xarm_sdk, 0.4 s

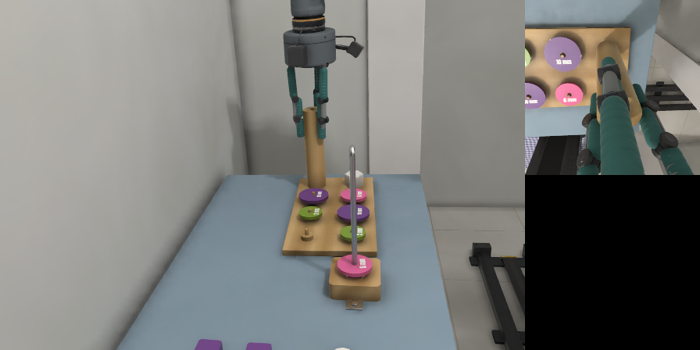R 667 -252 140, 1 0 -100, 71 -71 1, 37. Base. Camera 529 752 476, 23 -89 -39, -97 -21 -9
arm.set_servo_cartesian([667.1, -251.6, 140.1, 179.6, -0.2, 45.1])
arm.set_gripper_position(248)
base.move(0.0, 0.0, 0.0)

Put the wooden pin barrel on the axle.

arm.set_servo_cartesian([666.9, -250.4, 169.1, 179.6, -0.2, 46.1])
arm.set_gripper_position(194)
